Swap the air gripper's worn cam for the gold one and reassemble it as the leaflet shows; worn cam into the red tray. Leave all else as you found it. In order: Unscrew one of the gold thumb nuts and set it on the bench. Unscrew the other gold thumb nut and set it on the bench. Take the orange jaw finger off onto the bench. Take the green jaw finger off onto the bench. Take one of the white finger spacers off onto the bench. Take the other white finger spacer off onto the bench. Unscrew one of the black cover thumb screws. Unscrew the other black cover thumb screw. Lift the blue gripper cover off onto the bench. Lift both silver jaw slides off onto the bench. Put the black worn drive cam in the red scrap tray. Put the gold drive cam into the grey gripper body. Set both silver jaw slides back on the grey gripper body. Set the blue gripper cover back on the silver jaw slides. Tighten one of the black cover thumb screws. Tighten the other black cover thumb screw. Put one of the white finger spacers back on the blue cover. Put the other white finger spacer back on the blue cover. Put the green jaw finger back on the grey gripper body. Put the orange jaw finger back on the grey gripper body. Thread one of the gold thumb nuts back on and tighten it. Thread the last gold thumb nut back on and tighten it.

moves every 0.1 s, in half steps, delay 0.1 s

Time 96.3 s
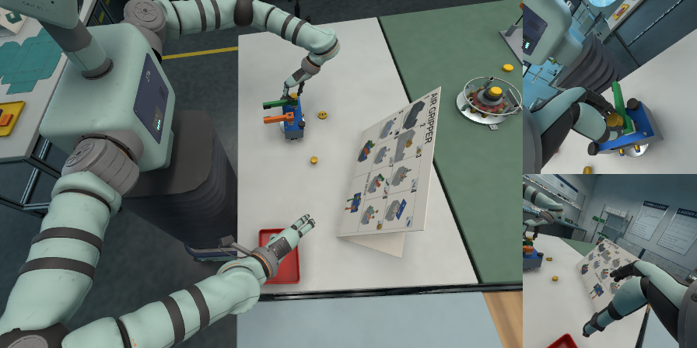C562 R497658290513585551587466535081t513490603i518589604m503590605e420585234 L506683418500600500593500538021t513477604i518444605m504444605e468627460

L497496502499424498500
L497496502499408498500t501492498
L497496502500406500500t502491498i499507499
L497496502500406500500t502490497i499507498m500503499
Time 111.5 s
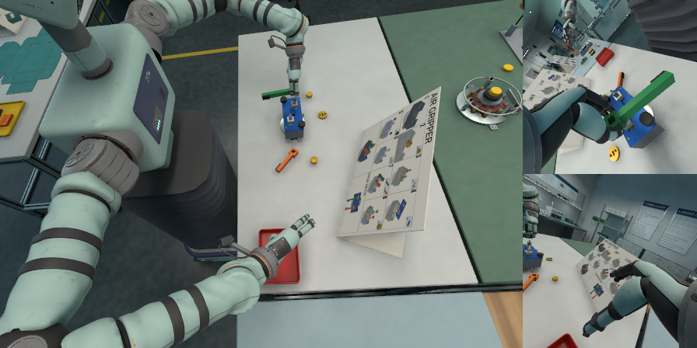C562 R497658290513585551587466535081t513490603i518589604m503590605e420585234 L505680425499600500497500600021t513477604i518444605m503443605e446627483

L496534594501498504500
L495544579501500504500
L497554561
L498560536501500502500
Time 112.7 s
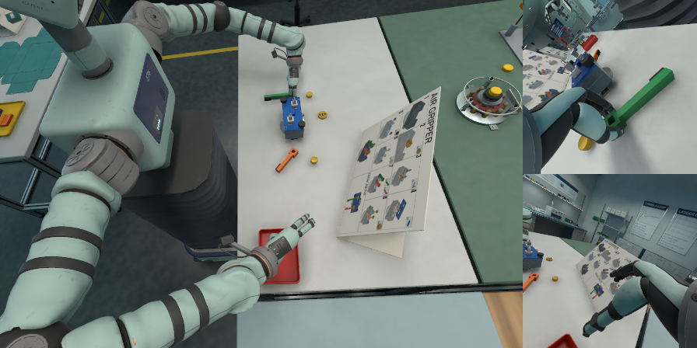C562 R497658291513585551587466535081t513490603i518589604m503590605e420585234 L505711447495600500496500600021t513477604i518444605m503443605e442642480

Lt501493498i500505499m500502499
Lt501500500i500501500m500501500
Lt500501500i500499500m500499500
Lt500501500i500498500m500498500
Lt500501500i500497500m500497500
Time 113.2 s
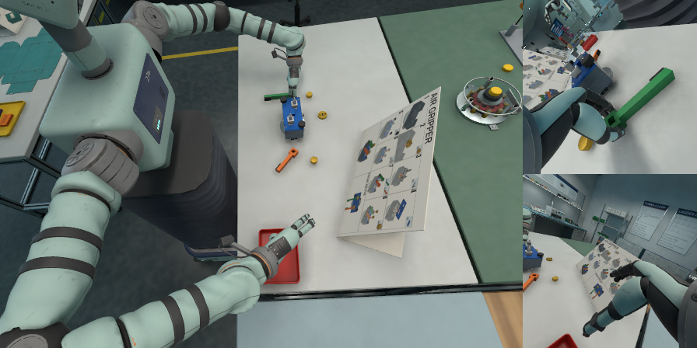C562 R497658290513585551587466535081t513490603i518589604m503590605e420585234 L505711447495600500496500600024t513479604i518443605m503442605e442642480

Lt500502500i500497500m500497500
Lt500504500i500497500m500497500
Li500497500m500497500
Lt500503500
hold
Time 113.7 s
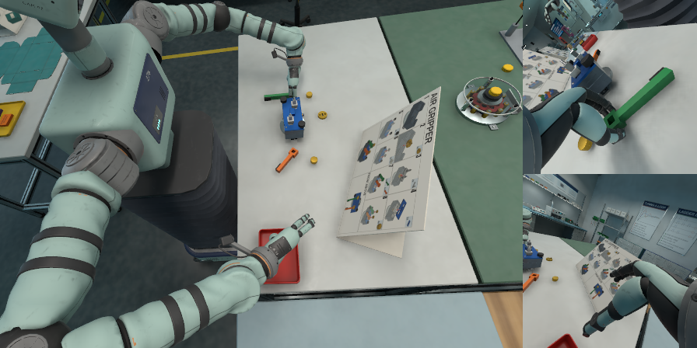C562 R497658291513585551587466535081t513490603i518589604m503590605e420585234 L505711447495600500496500600032t513482604i518439605m503438605e442642480

L498486501
L498464501
L499438498
L497412500
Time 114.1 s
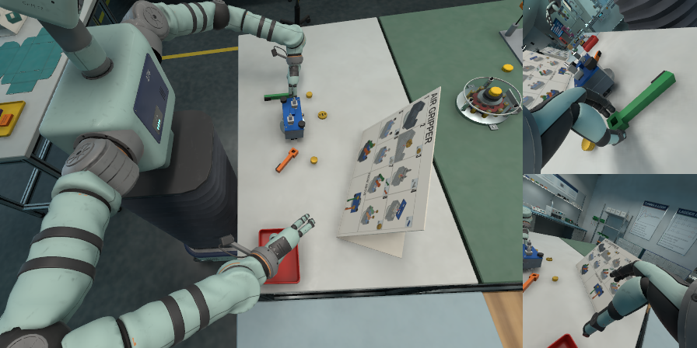C562 R497658291513585551587466535081t513490603i518589604m503590605e420585234 L505707447495600500496500600034t513484604i518437605m503437605e441640481

L497396495500496500500
L497390485500488500500
L497408465500466500500e482442527
L494444436500436500500
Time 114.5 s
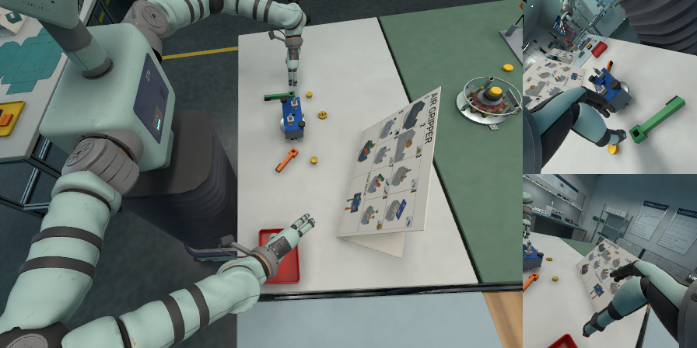C562 R497658291513585551587466535081t513490603i518589604m503590605e420585234 L505686445496600501492499600034t513484604i518437605m503437605e439628487

L493474417500418497500
L493494414500416497500
L491502415499420496500
L490504414499424496500e522542479
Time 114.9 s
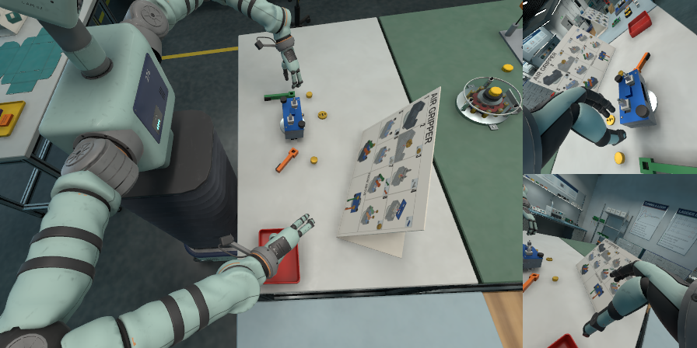C562 R497658291513585551587466535081t513490603i518589604m503590605e420585234 L503679429496600500440498580034t513484604i518437605m503437605e435620491

L493504414500424497500e535580460
L496504415500416497500e555590436
L496510415500416497500
L497526433502434496500
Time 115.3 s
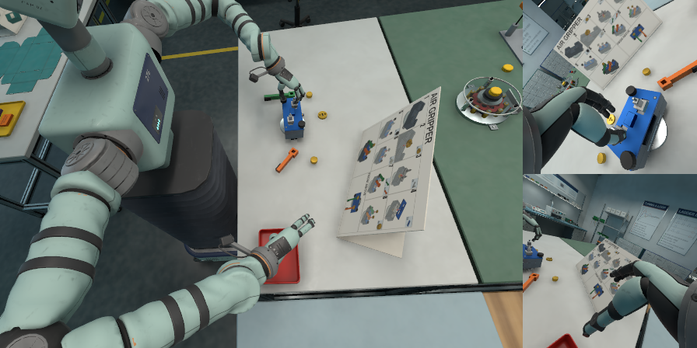C562 R497658290513585551587466535081t513490603i518589604m503590605e420585234 L502680410499600500405499531034t513484604i518437605m503437605e444634483

L496544456502458496500
L495548479502480499500
L495542496
L495524503
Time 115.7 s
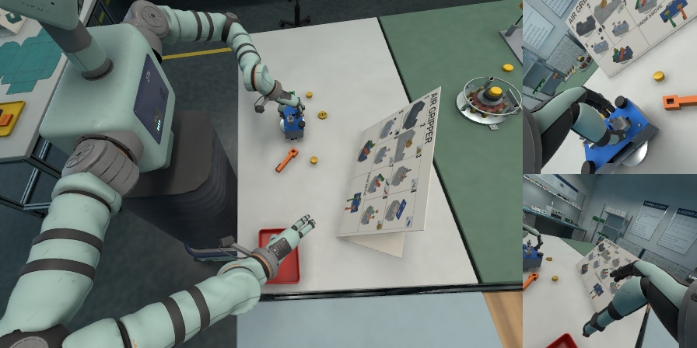C562 R497658290513585551587466535081t513490603i518589604m503590605e420585234 L502689399501600501400501497034t513484604i518437605m503437605e451647469

L498506504
hold
hold
L500496500t500497500i500502500m501502500
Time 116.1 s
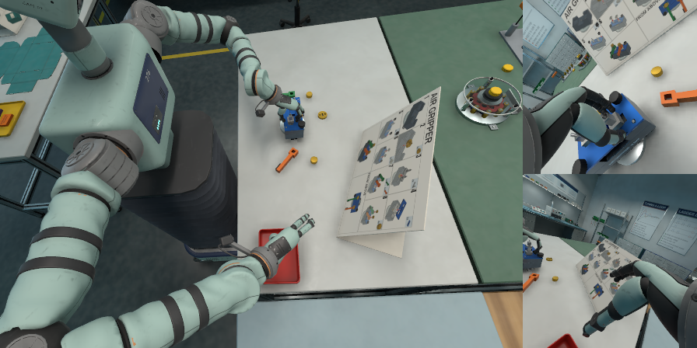C562 R497658290513585551587466535081t513490603i518589604m503590605e420585234 L502692400500600501400501497034t513484604i518437605m503437605e450648468

L500496500498498501500t500492500i500508500m501508500
Lt500496500i500504500m500504500
Lt500495500i500503500m500501500
Lt500500501i500502500m500502500
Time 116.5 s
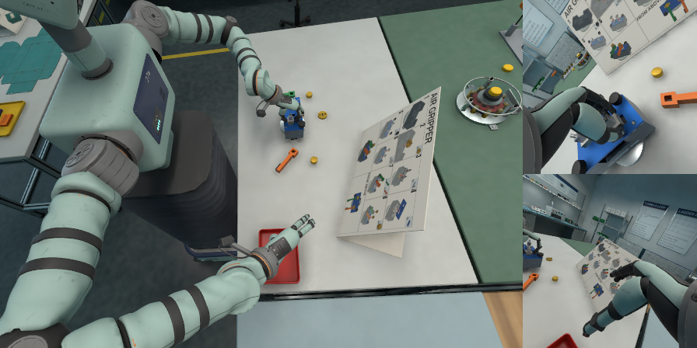C562 R497658290513585551587466535081t513490603i518589604m503590605e420585234 L502692399500600500400500496024t513479604i518443605m504442605e450648468

Lt500497500i500505500m500505500
Lt500496500i500505500
Li500502500m500504500
Lt500496499i500502499m500500499
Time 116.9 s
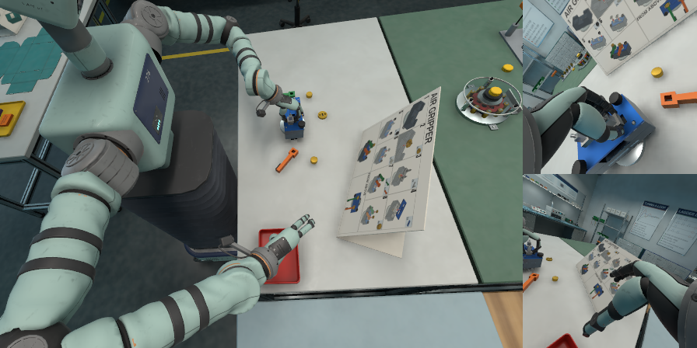C562 R497658290513585551587466535081t513490603i518589604m503590605e420585234 L502692399500600500400500496020t513477605i518446606m504445605e450648468

L498494501t501491497i499505498m500501499
L498478501t501488497i499507498m500502499
L498462501t501489497
L498452501m500503499
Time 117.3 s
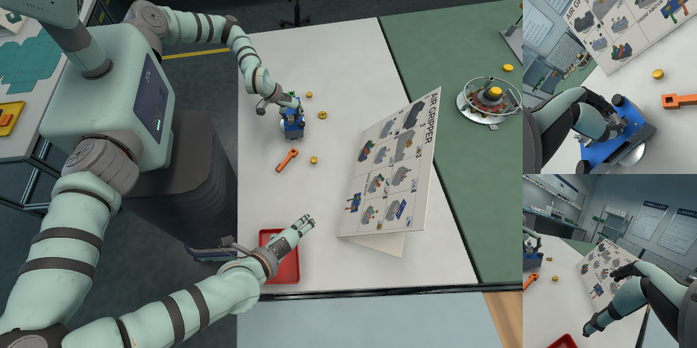C562 R497658290513585551587466535081t513490603i518589604m503590605e420585234 L502689399500600500400500496018t513476604i517446605m503445605e450648468

L499452498i500508498
L501470480
L502492454
L505514430
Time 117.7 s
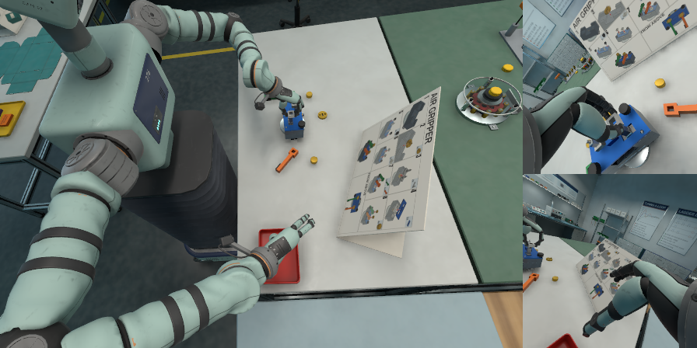C562 R497658290513585551587466535081t513490603i518589604m503590605e420585234 L502682396500600500400500496018t513476604i518446605m503445605e454645467

L506532412e534526420
L508540404
L508540404
L506540408
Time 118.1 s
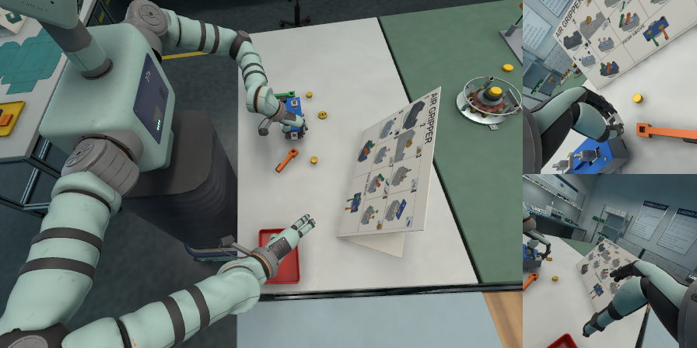C562 R497658290513585551587466535081t513490603i518589604m503590605e420585234 L504689376499600501400499496018t513476604i518446605m503445605e461650450

L505542413499502498500
L503548432e506510432
L502550452e501506450
L501548474e496508471
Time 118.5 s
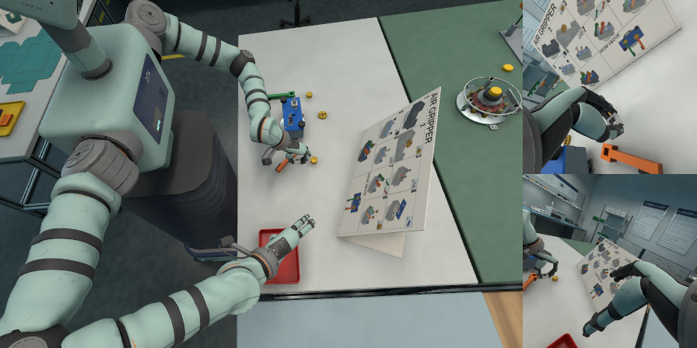C562 R497658290513585551587466535081t513490603i518589604m503590605e420585234 L506700358499600501400500496018t513476604i518446605m503445605e463655432

L498546494e494510487
L498540501
L500530503
L497516502
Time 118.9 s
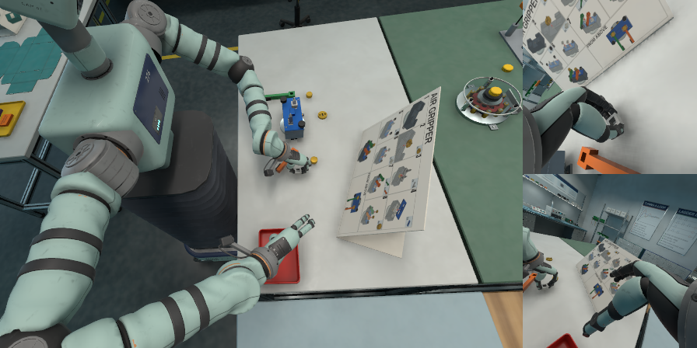C562 R497658290513585551587466535081t513490603i518589604m503590605e420585234 L506710356500600500400500496018t513476604i518446605m503445605e462657427

hold
hold
hold
Lt500495499i500504499m500502500
Lt500499500i500501500m500501500
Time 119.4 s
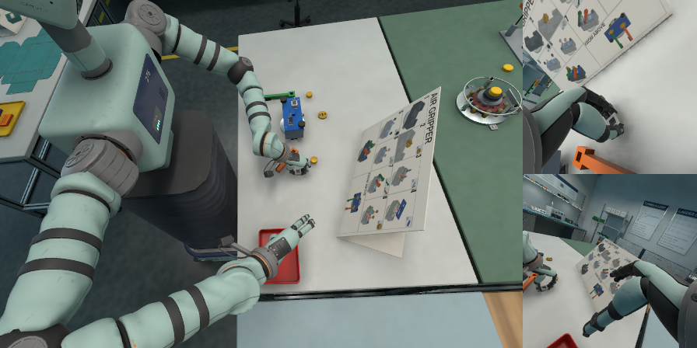C562 R497658290513585551587466535081t513490603i518589604m503590605e420585234 L506711356500600500400500496018t513476604i518446605m503445605e461657427

Lt500501500i500499500m500499500
Lt500501500i500498500m500498500
Lt500502500i500497500m500497500
L500498503t500503500i500496500m500497500
Lt500508500i500491500m500494500
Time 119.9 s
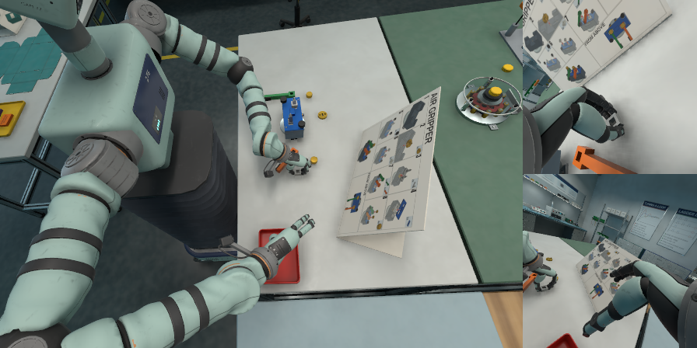C562 R497658290513585551587466535081t513490603i518589604m503590605e420585234 L506711356500600500400500497022t513478605i518444605m503443605e461657427

Lt500508500i500491500
Lt500507500i500492500
Lt500502500
L498488501
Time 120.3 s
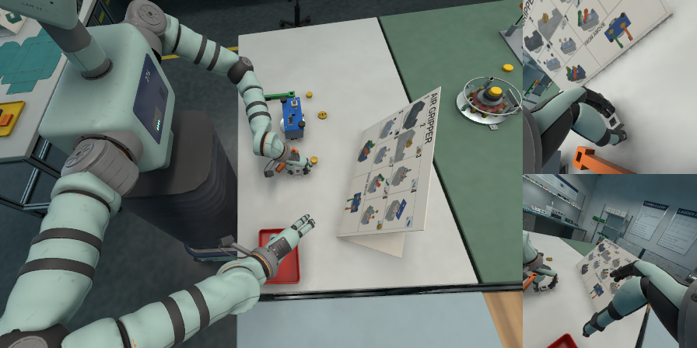C562 R497658290513585551587466535081t513490603i518589604m503590605e420585234 L506711356500600500400500497036t513485605i518435605m503438605e461657427

L498468501t500499500
L498446504t500499500i500502500
L496428512t500499500i500503500e513482515
L497426534i500503500
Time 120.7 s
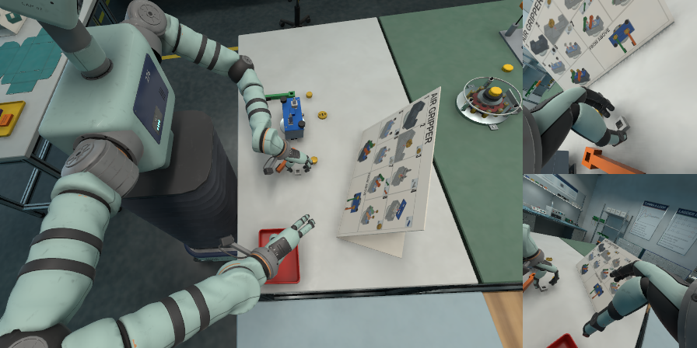C562 R497658290513585551587466535081t513490603i518589604m503590605e420585234 L506705356500600500400500497037t513485605i518434605m503437605e462656428

L498436560
L499448582
L498456594e492478582
L498460597e487472585
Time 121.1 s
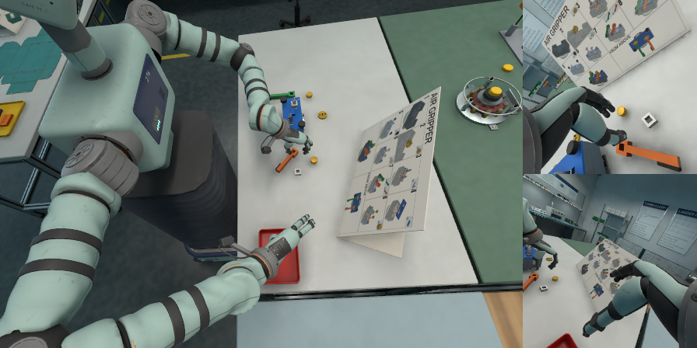C562 R497658290513585551587466535081t513490603i518589604m503590605e420585234 L506691368500600500400500497036t513485605i518436605m503437605e462653440

L498460597e480470585
L499460599e474468585
L498462597e470464582
L498462597
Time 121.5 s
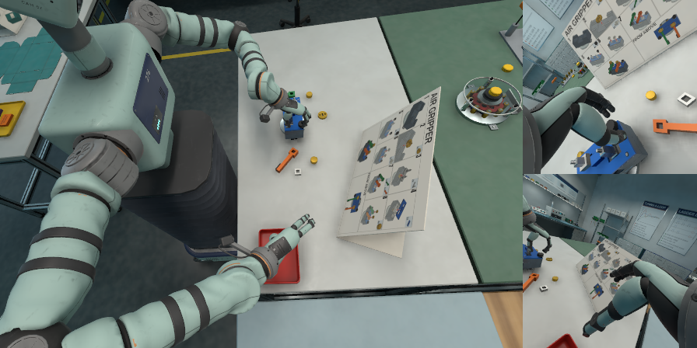C562 R497658290513585551587466535081t513490603i518589604m503590605e420585234 L506683390500600500400500497036t513485605i518436605m503437605e458646460

L499462599
L499480592
L498510580
L498538556
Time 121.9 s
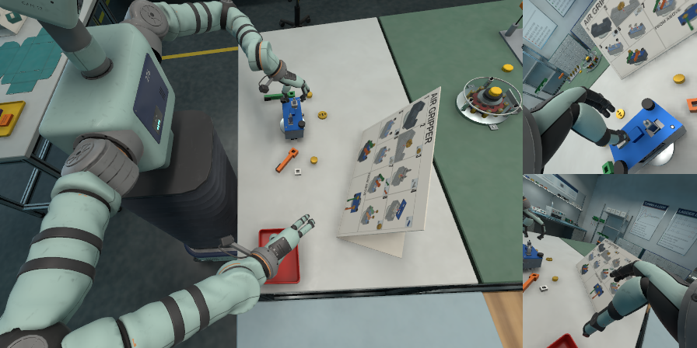C562 R497658290513585551587466535081t513490603i518589604m503590605e420585234 L506676411500600500400500497036t513485605i518436605m503437605e449637477

L497560524
L498564504
L500550500
L498530501
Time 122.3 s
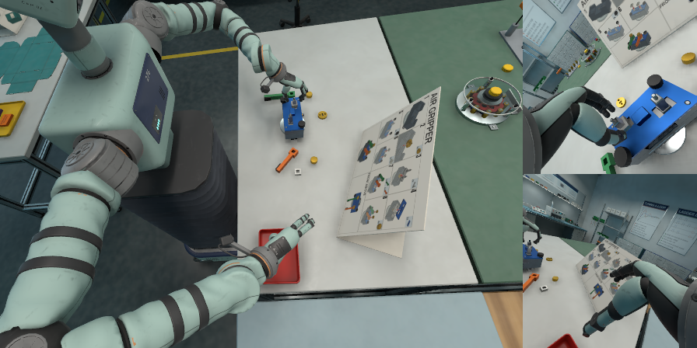C562 R497658291513585551587466535081t513490603i518589604m503590605e420585234 L506688418500600500400500497036t513485605i518436605m503437605e442641480

L497510500
hold
hold
hold
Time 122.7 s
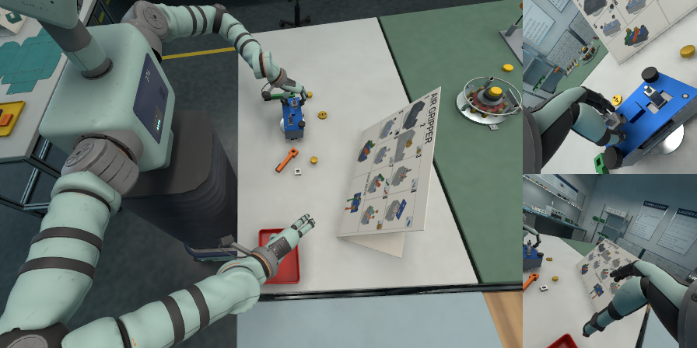C562 R497658290513585551587466535081t513490603i518589604m503590605e420585234 L506692418500600500400500497036t513485605i518436605m503437605e441644479

Lt500494500i500506500m500505500
Lt500489500i500511500m500511500
Lt500497500i500502500m500501500
Lt501492498i500504499m500503499
Lt500497500i500505500m500504500
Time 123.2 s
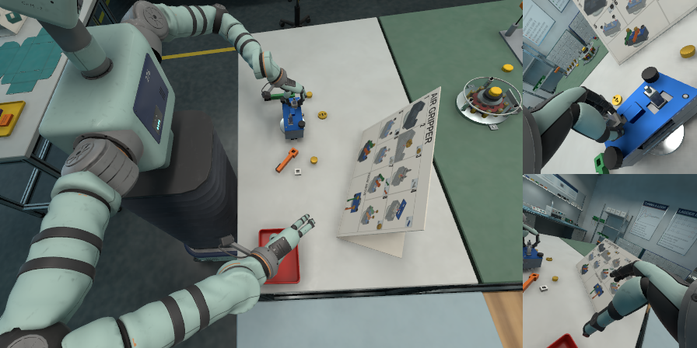C562 R497658290513585551587466535081t513490603i518589604m503590605e420585234 L506692418500600500400500497022t513478605i518444605m503444605e441644479

Lt500497500i500504500m500505500
Lt500501500i500499500m500499500
Lt500495498i500501499m500499499
Lt501491497i499504498m500501499
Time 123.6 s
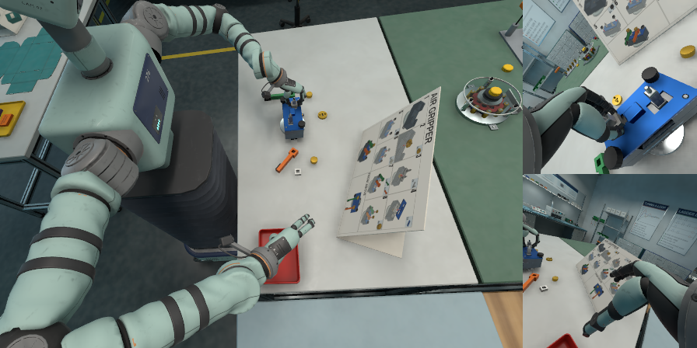C562 R497658290513585551587466535081t513490603i518589604m503590605e420585234 L506692418500600500400500497020t513478605i518445606m503445605e441643479

Lt501490497i499506498m500503499
hold
Li500506499m500503499
L498486501
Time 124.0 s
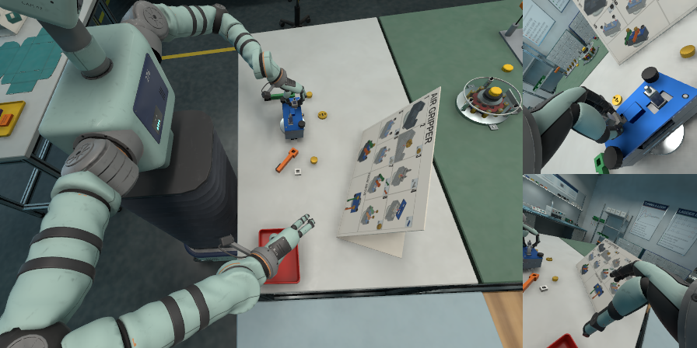C562 R497658290513585551587466535081t513490603i518589604m503590605e420585234 L506692418500600500400500497018t513475604i517445605m503444605e441644479

L498470501
L498458501
L498450501
L492450503500502500500
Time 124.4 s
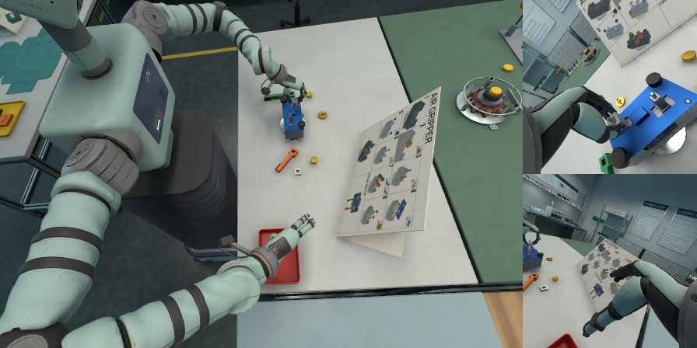C562 R497658290513585551587466535081t513490603i518589604m503590605e420585234 L506687418500600500400500496018t513475604i518445605m503444605e442641480

L483454507500508500500
L460474516500520500500
L433506530500534500500
L415530539500542500500e413462554
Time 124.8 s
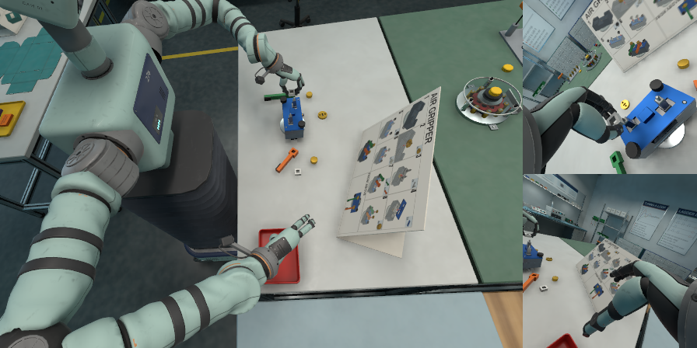C562 R497658290513585551587466535081t513490603i518589604m503590605e420585234 L502678420500600501400500504018t513475604i518445605m503444605e439635485

L410538539500546500500e409450552
L419546535498542501500
L436556528498534501500
L458562517500522500500
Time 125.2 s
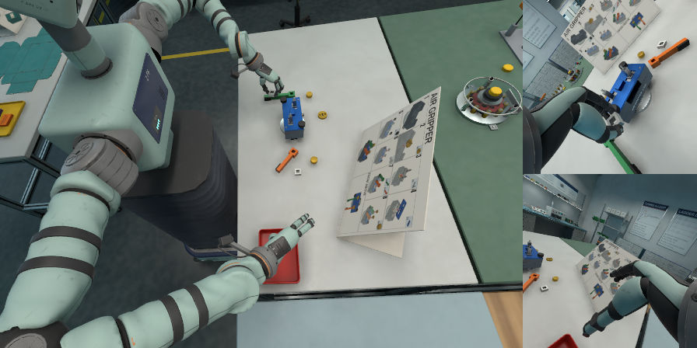C562 R496658291513585551587466535081t513490603i518589604m503590605e420585234 L484687428501600500407501536018t513475604i518445605m503444605e421626495

L478564511500512500500
L489564505
L497562502
L498552501
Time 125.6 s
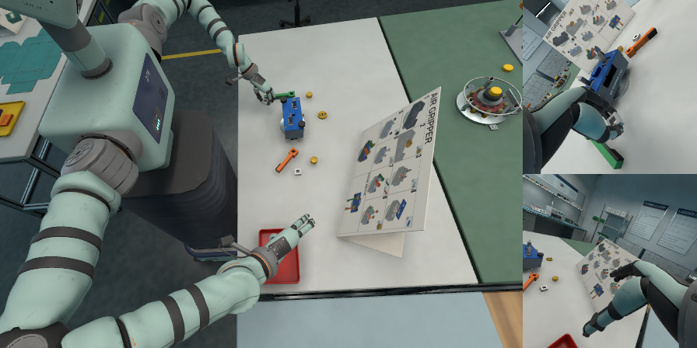C562 R497658290513585551587466535081t513490603i518589604m503590605e420585234 L478701430501600500412501547018t513475604i518445605m503444605e415630495

L497540500
L497526500
hold
hold
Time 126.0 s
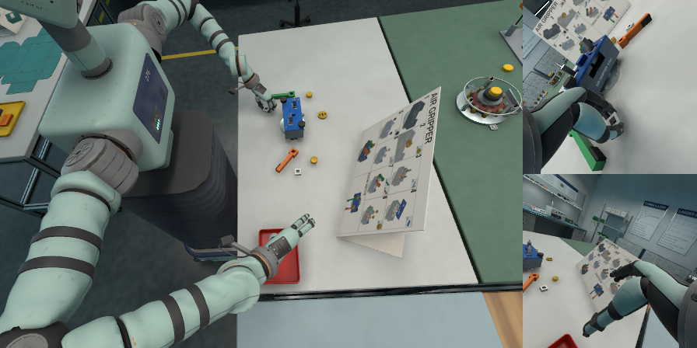C562 R497658291513585551587466535081t513490603i518589604m503590605e420585234 L478711430500600500411500546018t513475604i518445605m503444605e414638493

Lt500494499i500505499
L498498501t500498500i500502500m500501500
Lt500501500i500499500m500499500
Li500498500m500498500
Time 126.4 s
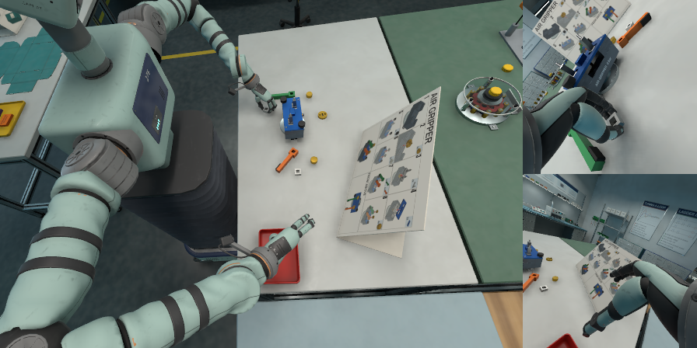C562 R497658290513585551587466535081t513490603i518589604m503590605e420585234 L478711430501600500411501546019t513476604i518445605m503445605e414638493

Lt500501500i500498500m500498500
Lt500502500i500497500m500497500
Lt500506500i500493500m500494500
Lt500506500i500492500
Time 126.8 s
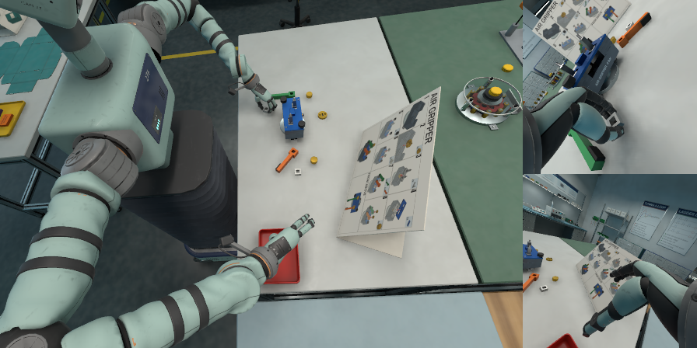C562 R497658290513585551587466535081t513490603i518589604m503590605e420585234 L478711430501600500411501546023t513478604i518443605m503442605e414638493

Lt500505500i500492500
Li500494500
L500494500
L500476500t500501500
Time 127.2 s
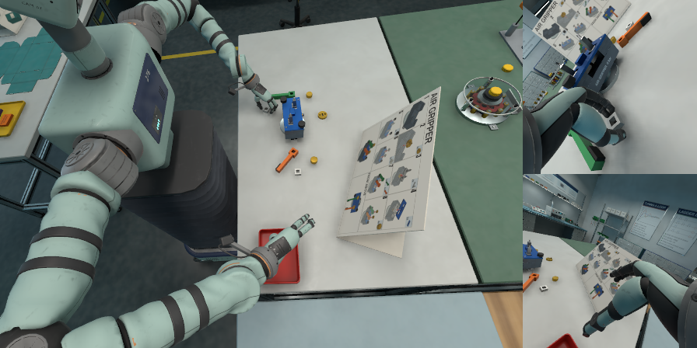C562 R497658290513585551587466535081t513490603i518589604m503590605e420585234 L478712430501600500411500546035t513484604i518434605m503437605e414638493

L497454500500502500500i500502500
L497432500i500503500
L502416496500508500500i500503500
L516418481501534502500
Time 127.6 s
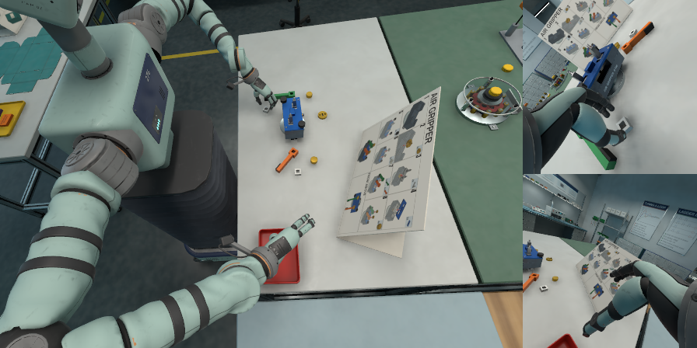C562 R497658291513585551587466535081t513490603i518589604m503590605e420585234 L478702430501600500412500547036t512484604i518434605m503437605e415631495

L529428465501560502500i500501500
L540446457500574500500
L545464453498582501500
L549470451498584501500
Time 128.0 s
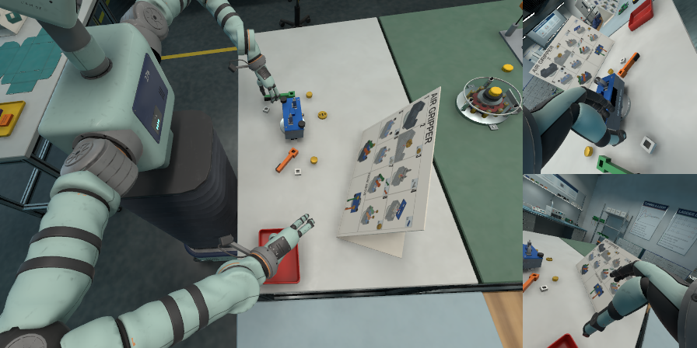C562 R497658290513585551587466535081t513490603i518589604m503590605e420585234 L484687424500600501437499577035t513484604i518436605m503437605e427618495

L547468449498586501500
L543468450497586500500
L540468449497586500500
L540468449500586500500
